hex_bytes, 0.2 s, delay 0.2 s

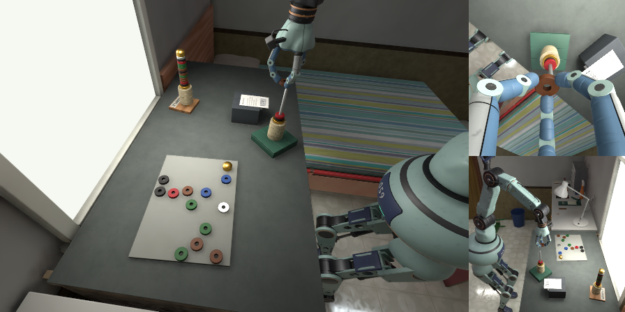R 160 303 575, -1 100 0, -15 0 99, 25, tips 0 -20 146, 17 10 146, -19 11 146. Base. Camera 573, 4 74 67, 100 -5 0

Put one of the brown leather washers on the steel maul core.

7EB81D7FE800800800EE8800800800800800800800800800800800800
